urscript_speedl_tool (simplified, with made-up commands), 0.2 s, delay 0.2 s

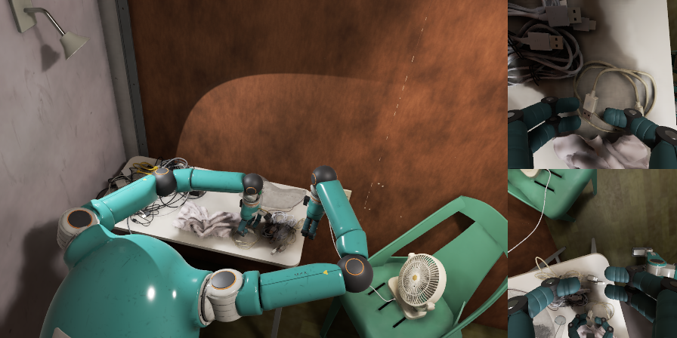R 253 1078 927, 0 100 0, -46 0 -89, 27, tips 0 -22 129, 12 21 131, -12 21 131. L 50 1232 1051, -1 100 1, -55 1 -83, 25, tips 0 21 130, 12 -22 131, -12 -20 131. Camera 1249, 4 66 75, 100 -6 0

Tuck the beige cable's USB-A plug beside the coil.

right: speedl(in_tool([0.000, 0.000, 0.000, 0.00, 0.00, 0.00]), a=5)
right: rq_move(201)
right: set_thumb([0.000, 0.000, 0.000])
right: set_index([0.000, 0.000, 0.000])
right: set_middle([0.000, 0.000, 0.000])
left: speedl(in_tool([-0.088, 0.037, -0.208, 0.00, 0.01, -0.04]), a=5)
left: rq_move(199)
left: set_thumb([0.000, 0.020, 0.002])
left: set_index([0.000, -0.020, 0.000])
left: set_middle([0.000, -0.023, -0.002])
